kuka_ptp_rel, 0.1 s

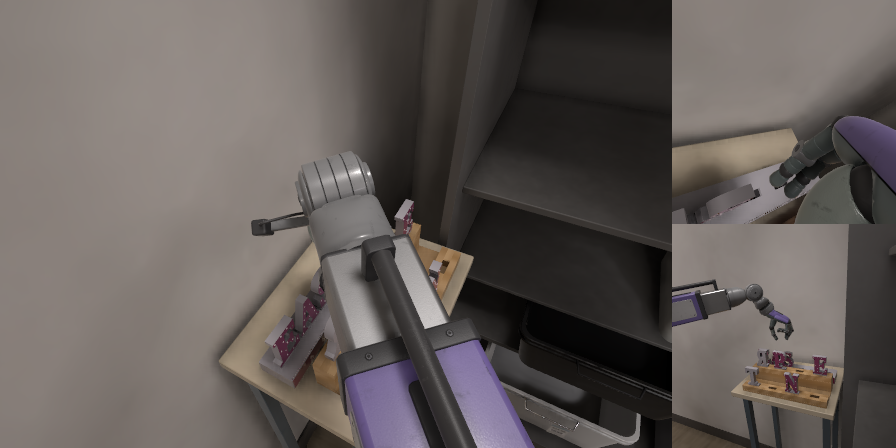R joints 40 96 65 -5 -62 9, 547 -410 197, -3 5 -100, 67 -74 -6, 31, tips 15 25 122, 24 70 123, 6 71 123, -9 31 78, -19 32 69. Torso joints 691. Base. Camera 268 -102 673, 45 -54 -71, -81 -58 -7

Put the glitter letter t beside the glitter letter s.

PTP_REL {A1 -0.94, A2 0.02, A3 -4.9, A4 -4.11, A5 -2.32, A6 8.57}
GRIP(30.9)
